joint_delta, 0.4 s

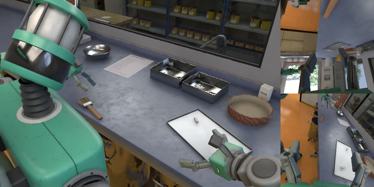R joints 154 84 27 132 -28 -39 98, 364 -236 234, 16 91 -37, 97 -7 25, 116. L joints 117 101 70 131 -57 -58 148, 355 352 175, 29 -71 -64, 86 49 -15, 58. Torso joints 345. Base. Camera -76 -504 736, 54 64 -54, 76 -65 -1

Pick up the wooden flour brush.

R503502500502497499504500 L496419519500398408543499
